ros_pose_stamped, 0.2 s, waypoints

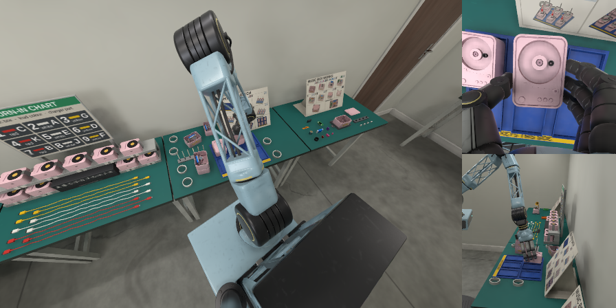R 590 -302 903, 29 -3 -96, -13 -99 -1, 76, tips 0 -51 176, 30 48 178, 0 48 178, -30 48 178. Camera 1 162 1697, 49 -34 -80, -57 -82 0
pose: {position: {x: 0.5902, y: -0.3022, z: 0.9034}, orientation: {x: 0.987, y: -0.065, z: 0.150, w: 0.007}}
gripper: {position: 0.0762}
thumb: {thumb_x: 0.0000, thumb_y: -0.0513, thumb_z: 0.1758}
index: {index_x: 0.0303, index_y: 0.0483, index_z: 0.1781}
middle: {middle_x: 0.0000, middle_y: 0.0483, middle_z: 0.1782}
ring: {ring_x: -0.0303, ring_y: 0.0483, ring_z: 0.1779}

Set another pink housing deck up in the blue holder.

pose: {position: {x: 0.5896, y: -0.2973, z: 0.8905}, orientation: {x: 0.978, y: -0.099, z: 0.184, w: 0.016}}
gripper: {position: 0.0614}
thumb: {thumb_x: 0.0000, thumb_y: -0.0302, thumb_z: 0.1728}
index: {index_x: 0.0303, index_y: 0.0354, index_z: 0.1770}
middle: {middle_x: 0.0000, middle_y: 0.0353, middle_z: 0.1770}
ring: {ring_x: -0.0303, ring_y: 0.0353, ring_z: 0.1768}
